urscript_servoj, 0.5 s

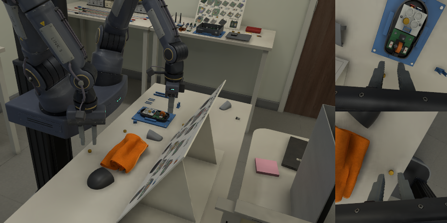R joints 15 9 1 144 -44 29 -95, 250 -264 849, 0 0 -100, -86 -50 0, 24. L joints -46 45 -28 105 1 42 39, 418 39 865, 0 0 -100, -28 96 0, 24. Torso joints 488. Base. Camera 725 -910 1413, -28 83 -49, 93 36 7
servoj([0.2568, 0.1643, 0.0124, 2.5162, -0.7678, 0.4977, -1.6540]) # right
rq_move(199) # right
servoj([-0.8062, 0.7847, -0.4843, 1.8408, 0.0255, 0.7249, 0.6879]) # left
rq_move(199) # left
set_torso([0.488])
set_base([0.000, 0.000, 0.0000])

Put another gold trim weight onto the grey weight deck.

servoj([0.2570, 0.1628, 0.0122, 2.5180, -0.7681, 0.4976, -1.6541]) # right
servoj([-0.6534, 0.8715, -0.3945, 1.6660, -0.0443, 0.7698, 0.4154]) # left
set_base([0.000, 0.000, 0.0004])
